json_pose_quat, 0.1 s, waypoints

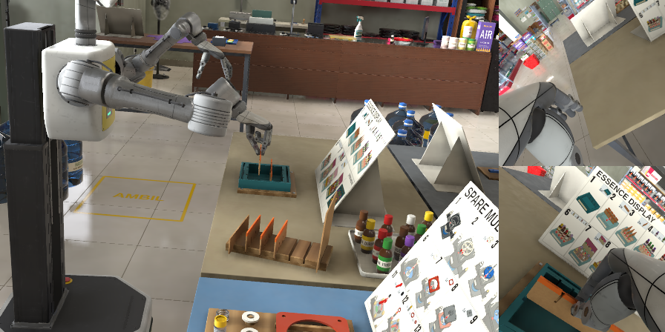R 619 -40 109, 14 -3 -99, 99 -10 14, 0, tips 18 44 133, 18 56 135, 7 49 67, -11 46 60. L 453 500 246, 0 0 -100, -100 0 0, 104, tips 9 10 133, 25 -112 135, 7 -113 135, -11 -113 131. Base. Camera 447 -1812 655, 7 94 -32, 100 -5 7
{"right": {"position": [0.619, -0.040, 0.109], "rotation": [0.057, 0.739, 0.670, 0.041], "gripper": 0.000, "thumb": [0.018, 0.044, 0.133], "index": [0.018, 0.056, 0.135], "middle": [0.007, 0.049, 0.067], "ring": [-0.011, 0.046, 0.060]}, "left": {"position": [0.453, 0.500, 0.246], "rotation": [0.001, 0.707, -0.707, 0.000], "gripper": 0.104, "thumb": [0.009, 0.010, 0.133], "index": [0.025, -0.112, 0.135], "middle": [0.007, -0.113, 0.135], "ring": [-0.011, -0.113, 0.131]}, "base": [0.000, 0.000, 0.000]}

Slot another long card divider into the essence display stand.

{"right": {"position": [0.621, -0.038, 0.095], "thumb": [0.022, 0.080, 0.114], "index": [0.026, 0.018, 0.112], "middle": [0.007, 0.047, 0.069], "ring": [-0.011, 0.045, 0.061]}}
